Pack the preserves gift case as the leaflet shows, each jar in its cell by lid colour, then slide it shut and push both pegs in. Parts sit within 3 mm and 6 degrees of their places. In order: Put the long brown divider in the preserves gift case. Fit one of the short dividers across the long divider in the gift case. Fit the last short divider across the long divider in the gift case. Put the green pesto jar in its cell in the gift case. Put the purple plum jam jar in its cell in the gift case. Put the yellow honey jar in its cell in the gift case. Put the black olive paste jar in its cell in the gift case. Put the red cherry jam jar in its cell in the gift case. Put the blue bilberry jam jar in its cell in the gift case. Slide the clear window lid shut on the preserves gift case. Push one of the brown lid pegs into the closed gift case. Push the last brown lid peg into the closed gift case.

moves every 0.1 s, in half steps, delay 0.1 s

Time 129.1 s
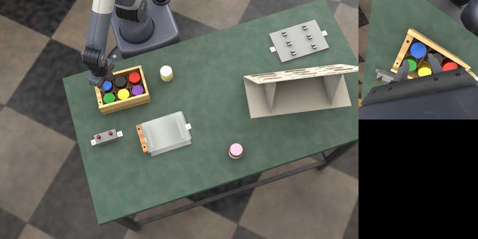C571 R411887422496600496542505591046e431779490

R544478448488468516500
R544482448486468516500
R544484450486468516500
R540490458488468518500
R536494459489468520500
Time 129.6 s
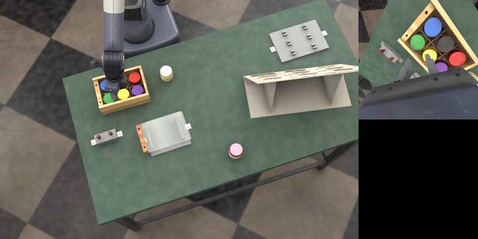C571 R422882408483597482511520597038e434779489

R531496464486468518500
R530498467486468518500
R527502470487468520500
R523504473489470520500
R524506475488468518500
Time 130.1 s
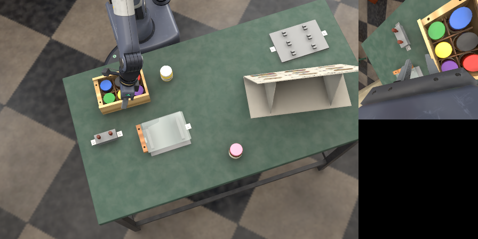C571 R430882399472590465478529593038e437779487

R523506477488468518500
R521506479488468518500
R517506481488466518500
R515508481488466518500
R515508481490466515500
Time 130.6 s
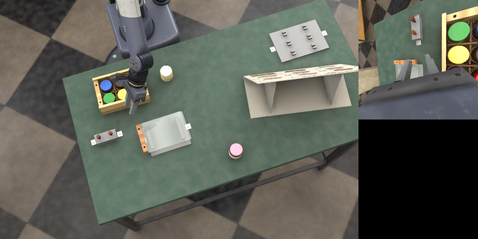C571 R436884393471580448446531578038e439780484

R517508479491464513500
R514506477491464513500
R514506477491466513500
R514506477493464512500
R514508475494462510500
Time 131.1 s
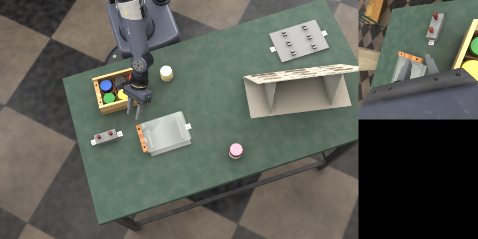C571 R440886386481573434419527553038e439781480

R514508475494462510500
R514508475496464509500
R514508475498464509500
R511508474500462508500
R511510474503462510500
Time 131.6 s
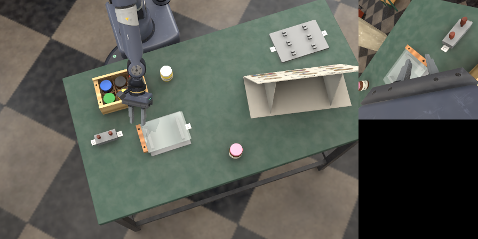C571 R444889379499570429404519521038e438783474

R509510474503462510500
R508510475503464510500
R507508473505464511500
R508508475508464514500
R504510478509466516500
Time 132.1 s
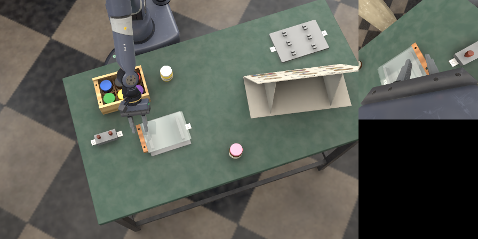C571 R446892372515574435401508487038e435785467

R504510478506468515500
R501506483506476513500
R499504490505484509500
hold
R500500500
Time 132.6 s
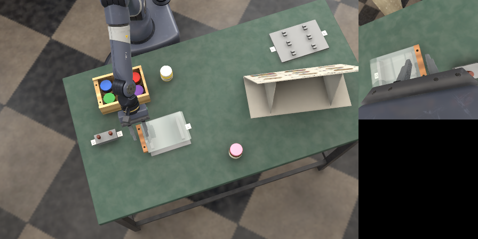C571 R446894368519579442405500469038e435788462

hold
R500498500
R500502500
R500514500
R498526501
R498530501
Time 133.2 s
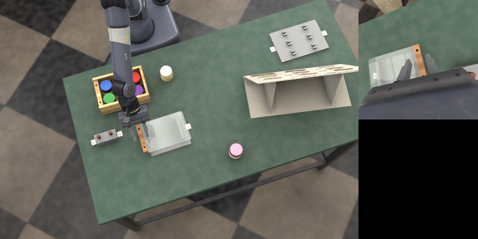C571 R446897368519579442405500469038e435789460

R499528502
R501520502
R500510500
hold
R499500502
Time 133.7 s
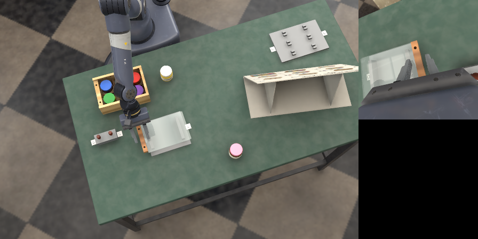C571 R446902368519579442405500469038e435791456

R499500502500500500470
hold
hold
hold
hold
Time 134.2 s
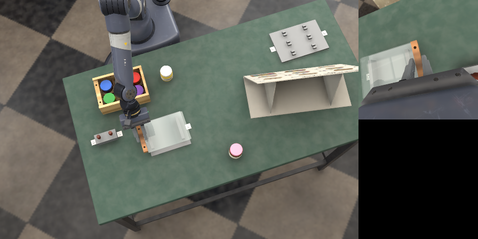C571 R446902368519579442405500469018e435791456

hold
R500496500
R500482500
R499468502
R499464502
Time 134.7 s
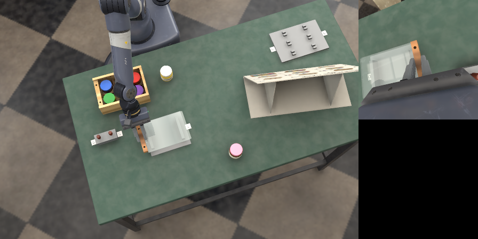C571 R446899368519579442405499469017e435789459

R498468501
R500480500
hold
hold
hold
R479492506
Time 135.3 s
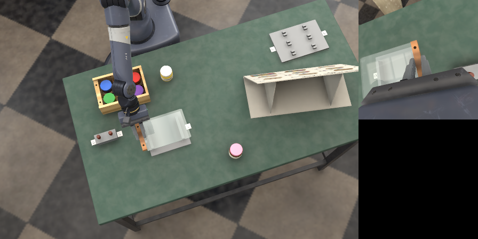C571 R446894368519579442405499469017e435788462

R456486512
R428480518499500498500
R410478519
R399474518
R397474517500502500500
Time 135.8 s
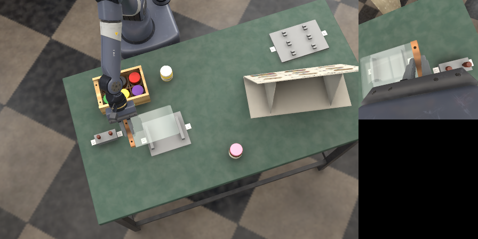C571 R429890372519579442405500469017e427785467

R396474515
R395474511500502500500
R394474509499502498500
R396476506
R395476504500502500500
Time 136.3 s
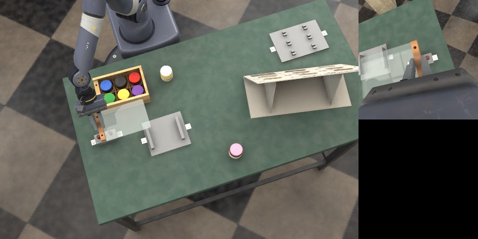C571 R401883376519579441405500470017e417786471

R395474503
R393476505500502500500
R395484511500504500500
R396494521
R401506532
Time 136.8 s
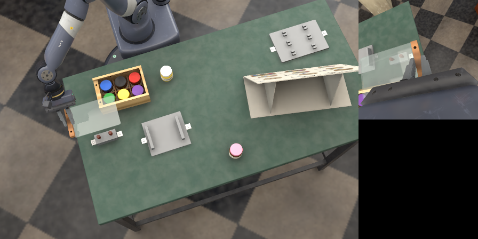C571 R372878379518579441404500471017e406789470

R411518544
R418530556501502502500
R433542566
R450548566
R468540555
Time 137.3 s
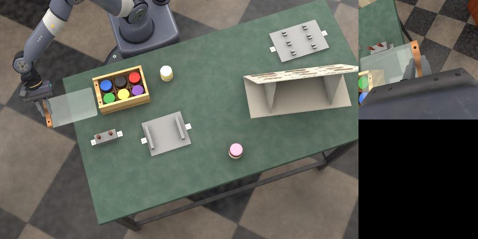C571 R350886394516579441404499472017e394793473

R485526535
R495512518
R500504506
hold
hold
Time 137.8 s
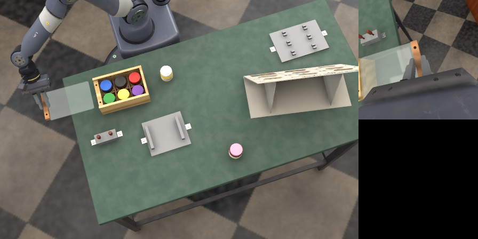C571 R346891400516579441404499472017e392794474

hold
hold
R502496501
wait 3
R509502502
R518506505
R525504508500502500500
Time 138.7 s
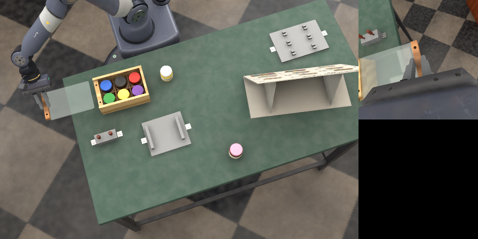C571 R348892401516579441404499472017e393793474

R530502510
R537500513
R543500513
R552498516
R562498520
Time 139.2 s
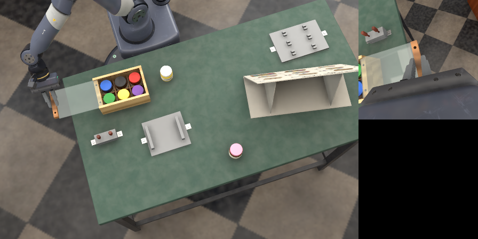C571 R357892403515579441404498473017e400789477

R570498522
R570500522
R570500522
R570498522
R571498524
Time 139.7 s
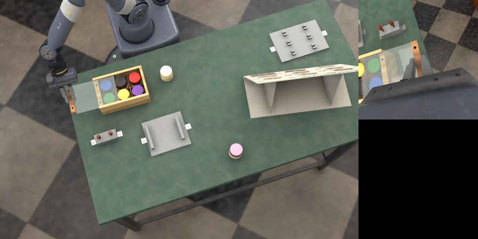C571 R376892408515579441404498473017e411783482

R569500524
R567500523
R564498520
R552498516
R541500513
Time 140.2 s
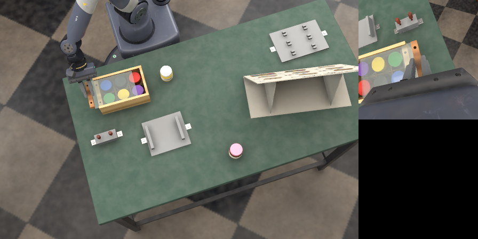C571 R394892413515579441404498473017e421780488

R527500509
R516498506
hold
hold
hold
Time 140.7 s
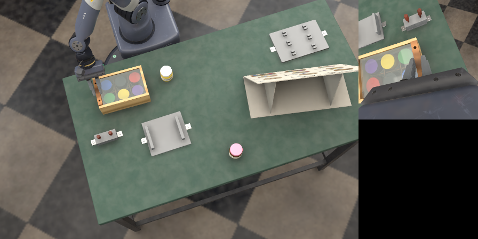C571 R399892415515579441404499473017e423779490

R500500500500500500514
R500500500500500500511
hold
hold
R500492500
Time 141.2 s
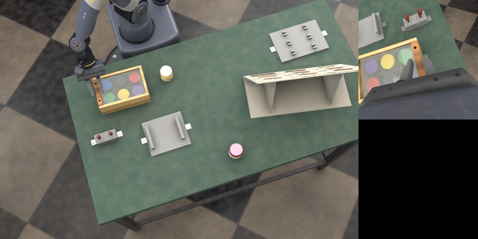C571 R399892415515579441404498473028e423779490

R500476500
R500466484
R499464452
R499476421501500502504
R502490404501498502500
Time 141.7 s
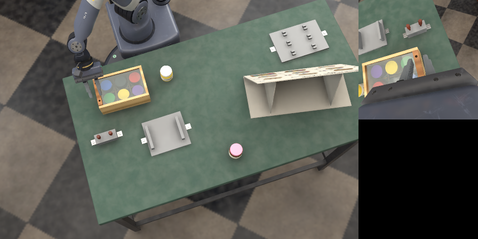C571 R399885405515579441404498473031e425779489

R507504398500494500500
R511518397499492498500
R513526399499494498500
R514528403
R513524420
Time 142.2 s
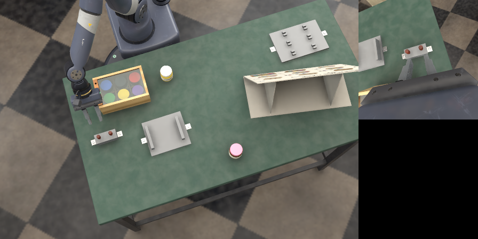C571 R401890378518580443405499469032e418786469

R509516442
R505508467
R503504489
hold
hold
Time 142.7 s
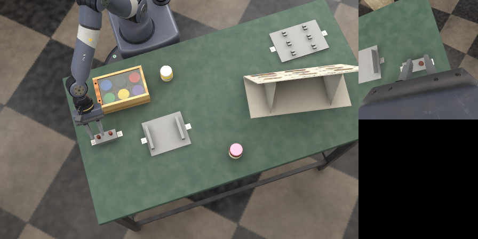C571 R402892369518580442405499469032e417790462

hold
hold
R498498501
R496498501
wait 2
R501500502
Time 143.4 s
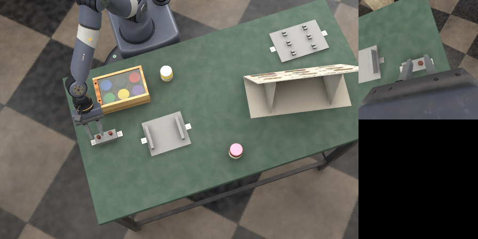C571 R402892369518579442405499469032e416790462

hold
R501502502
R501514502
R499526504
R499532502
R501528502
R501520502
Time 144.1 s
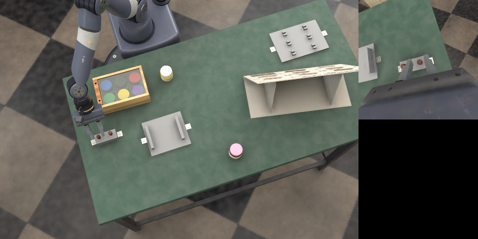C571 R402898370518579442405499469032e415792459

R501510502
hold
hold
R500500500500500500475
hold
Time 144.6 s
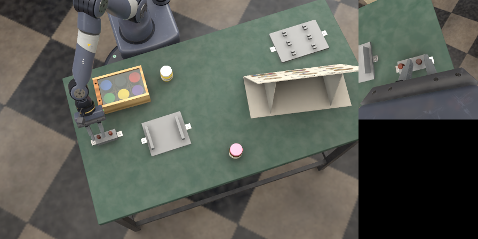C571 R402900370518579442405499469031e414793458

hold
R501498502
hold
hold
R501496502
R501484502
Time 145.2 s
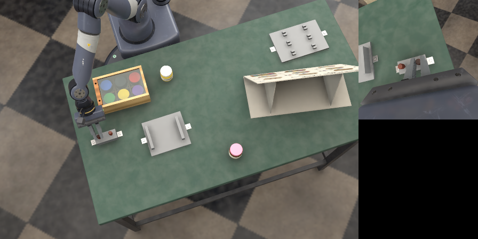C571 R402900370518579442405499469014e415792458

R500470500
R500464500
R498468501
R498480501
hold
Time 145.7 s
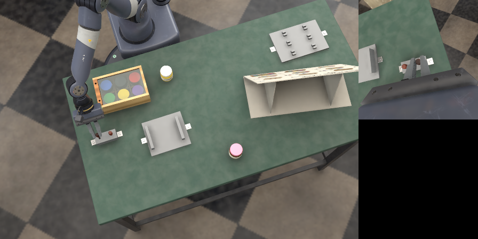C571 R402893370518579442405499469014e416790462

hold
hold
R505490517
R508478535500498500500
R507460556498496501500
R507452571498494501500
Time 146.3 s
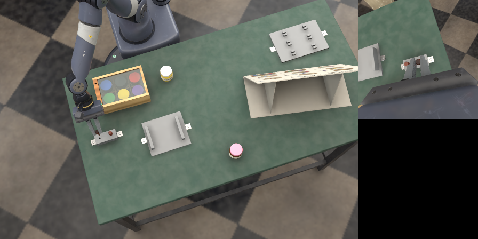C571 R403889375519579442405499468014e419786469

R505456584
R499466592
R490478592502504499500
R488488584504510499500
R491492565502510499500
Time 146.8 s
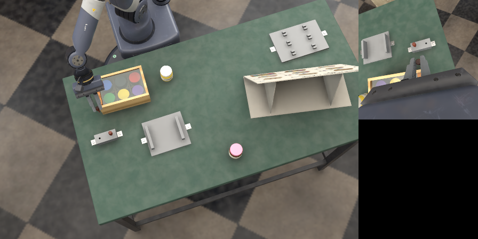C571 R403880398518579441405498468014e426779490

R493496543502508499500
R495500520
hold
hold
hold
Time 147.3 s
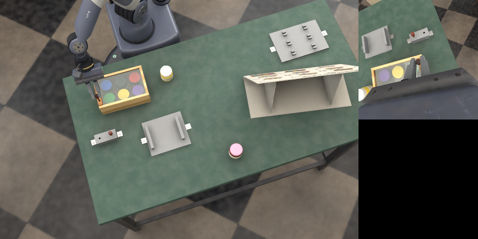C571 R402879406516580442404499473014e428778494

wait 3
R499500498
hold
R500500500
hold
hold
R500502500
R501506502
R501510502
R500510500
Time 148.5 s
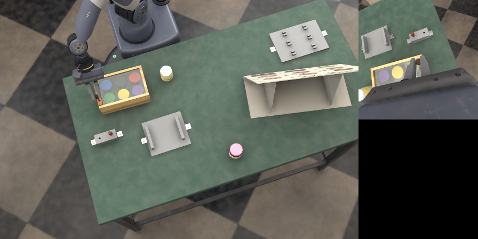C571 R402880406516580441404499473014e428779493

R500510500
R500510500
R500512500
R500512500
R500510500
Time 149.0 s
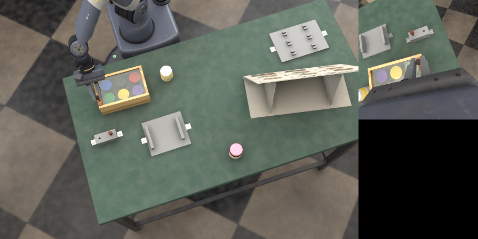C571 R402884405516580442404499473014e426779491

R500510500
R501512502
R501512502
R500510500
R500512500
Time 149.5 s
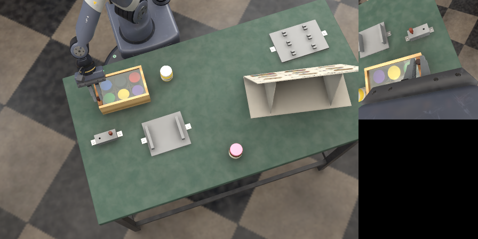C571 R402887406516579441404499473014e425779489

R500512500
R500510500
R500510500
R500508500
R500500500
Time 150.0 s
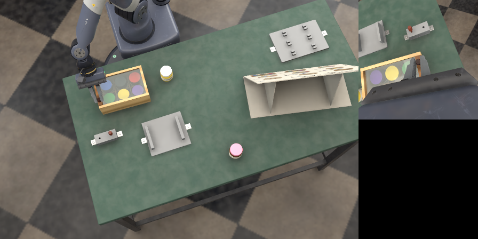C571 R402889405516579441404499473014e424780487

hold
hold
hold
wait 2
R500500500500500500514
R500500500500500500511
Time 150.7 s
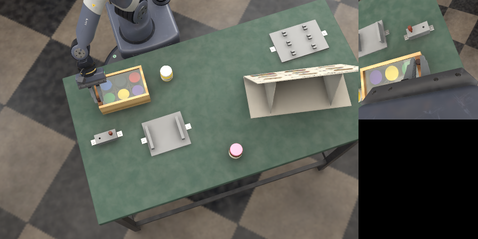C571 R402889405516580442404499473014e424780487

hold
hold
hold
R500486500
R500468500
R507468481
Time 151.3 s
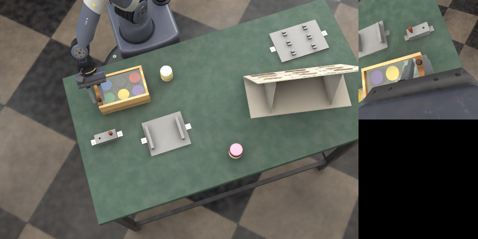C571 R402886405516580441404499473025e425779489

R518486451500498500508
R529508425500496500500
R534522414498496499500
R537528409498496499500
R535528411
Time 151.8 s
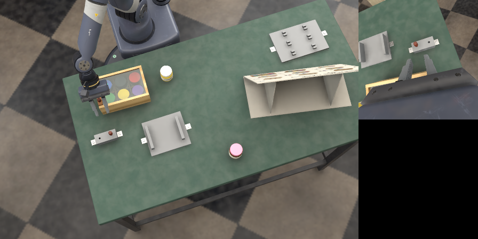C571 R409888386518579442405499470033e422783476

R529524427500498500500
R519516451
R511508472
hold
hold
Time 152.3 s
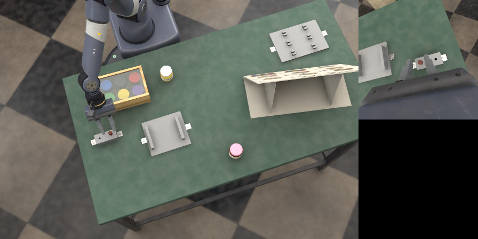C571 R414893374519579442405500469033e422787465

R500498500
R500498500
R500502500
R498514501
R498528501
R500532500
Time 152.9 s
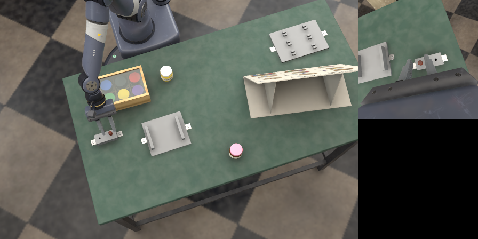C571 R414895373519579442405500469033e421788463

R501528502
R501518502
R500508500498500501500
R500502500
hold
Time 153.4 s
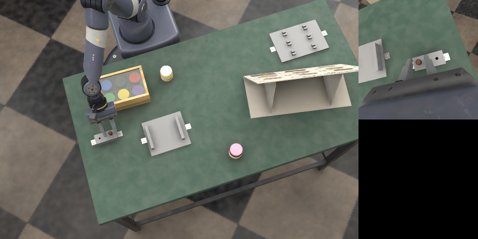C571 R414900373518579441405499469033e420790460

hold
R501500502500500500475
hold
hold
hold
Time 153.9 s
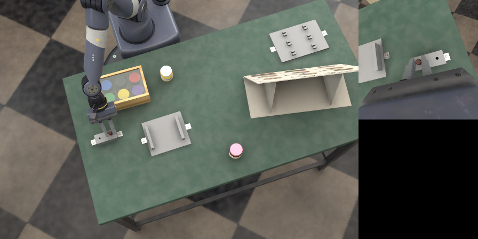C571 R414900373518579441405499469014e420790460

hold
hold
R498494501
R498480501
R500468500
R500464500
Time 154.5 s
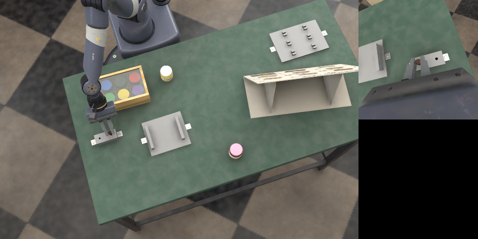C571 R414897373518579441405499469014e421788463

R501472502
R501484502
hold
R500498500
hold
R497496505
